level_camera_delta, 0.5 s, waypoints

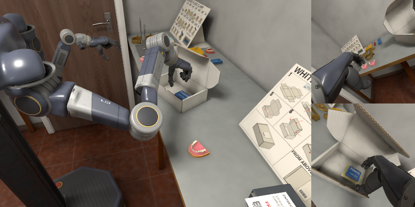R 88 479 760, 1 100 1, 83 -1 56, 60, tips 15 9 124, 23 84 125, 6 84 125, -10 40 66, -22 39 60. L -255 464 1036, 42 88 22, -78 47 -41, 60, tips 15 -10 124, 24 -84 125, 6 -85 125, -10 -40 66, -21 -39 59. Base. Camera 598, -2 62 78, 100 3 0

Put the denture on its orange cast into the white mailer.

R445490460500500501501t500500500i501500500m500500500r500500500l500500499 L500500499500500500501t500500500i500500500m500500500r500500500l500500500 B500500500
